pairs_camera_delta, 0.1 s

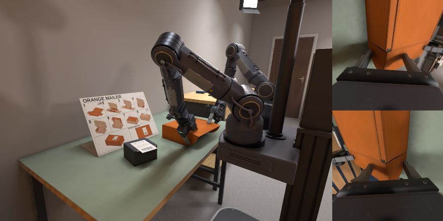R 290 100 1141, -46 81 -35, 45 56 70, 85. L 142 134 969, 39 64 66, 51 -75 42, 86. Base. Camera 415, 2 -97 -23

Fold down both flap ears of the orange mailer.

R: position x=-2 y=+3 z=-1 rotation rx=+0.9 ry=+0.3 rz=-1.0 grip=-1 | L: position x=+0 y=+5 z=+0 rotation rx=+1.9 ry=+0.6 rz=-2.3 grip=-1 | base forward=+0 left=+0 turn_left=+0.0
